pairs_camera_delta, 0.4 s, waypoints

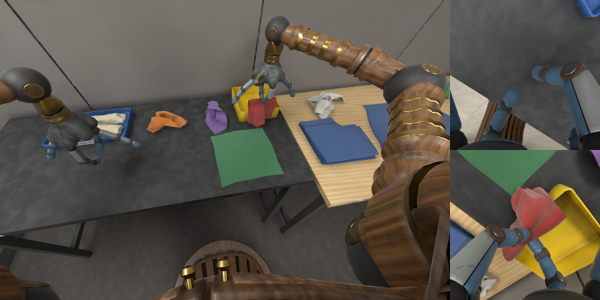R 181 -232 813, 1 62 79, -17 -77 61, 1, tips 0 -3 175, 140 0 161, 1 17 175, -138 0 161. L -469 11 641, 0 58 81, -17 -80 57, 40, tips 0 30 179, 146 0 157, 0 -30 179, -146 0 158. Base. Head -10 54. Camera 656, 0 -58 -81

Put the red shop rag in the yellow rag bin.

R: position x=-17 y=-51 z=+80 rotation rx=-3.3 ry=+0.3 rz=-0.4 grip=-1 thumb thumb_x=+0 thumb_y=+9 thumb_z=-6 index index_x=+0 index_y=+0 index_z=+0 middle middle_x=-1 middle_y=-7 middle_z=-3 ring ring_x=-2 ring_y=+0 ring_z=-1 | L: position x=-1 y=+0 z=+0 rotation rx=-0.5 ry=+0.0 rz=+0.0 grip=+1 thumb thumb_x=+0 thumb_y=+0 thumb_z=+0 index index_x=+0 index_y=+0 index_z=+0 ring ring_x=-1 ring_y=+0 ring_z=+0 | base forward=+0 left=+0 turn_left=+0.0
